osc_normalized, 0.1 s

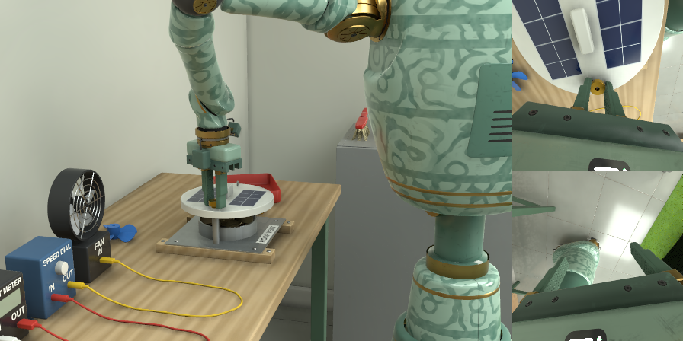R 372 -294 -9, 0 0 -100, 0 -100 0, 110. L 130 484 116, 0 0 -100, -83 -56 0, 23. Base. Camera -1179 735 545, 93 -24 -27, -25 -97 -1

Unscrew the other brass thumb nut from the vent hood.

[0.000, 0.000, 0.000, 0.000, 0.000, 0.000, -1.00, 0.002, 0.000, 0.000, 0.000, 0.000, -0.169, 1.00, 0.000, 0.000, 0.000]
